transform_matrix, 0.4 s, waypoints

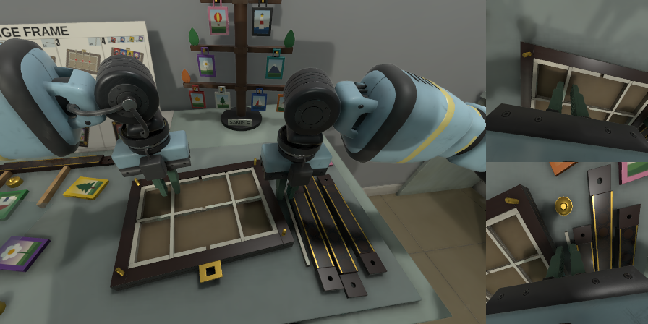R 491 -127 39, 1 1 -100, 0 -100 -1, 13. L 517 111 56, 0 0 -100, 12 -99 0, 15. Base. Camera 250 -9 377, 71 -8 -70, -11 -99 0
right matrix: 1.000 0.004 0.007 0.491 0.004 -1.000 0.006 -0.127 0.007 -0.006 -1.000 0.039; gripper: 0.013
left matrix: 0.993 0.121 0.004 0.517 0.121 -0.993 -0.004 0.111 0.003 0.004 -1.000 0.056; gripper: 0.015
base: 0.000 0.000 0.000

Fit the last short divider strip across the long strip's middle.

right matrix: 1.000 0.004 0.007 0.491 0.004 -1.000 0.006 -0.132 0.007 -0.006 -1.000 0.033
left matrix: 0.993 0.121 0.004 0.517 0.121 -0.993 -0.004 0.111 0.004 0.004 -1.000 0.056
